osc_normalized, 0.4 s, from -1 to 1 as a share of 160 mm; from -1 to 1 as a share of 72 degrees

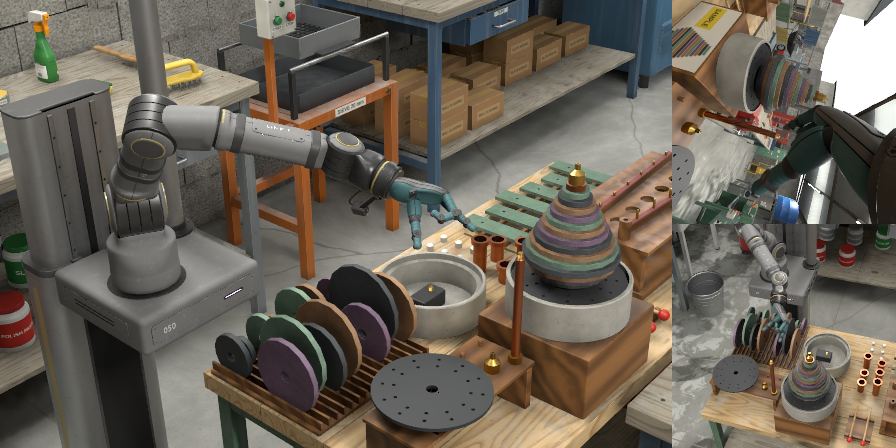R 622 197 299, 78 -35 -53, 48 86 14, 58, tips 13 -9 104, 13 86 105, 5 37 62. Base. Camera 1501 -949 1089, -62 63 -47, 73 68 -4

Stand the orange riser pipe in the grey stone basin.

[0.397, 0.254, -0.023, 0.000, 0.000, 0.000, 0.17, 0.001, 0.093, 0.002, 0.000, -0.064, 0.001, 0.000, 0.000, 0.000, 0.000, 0.000, 0.000]
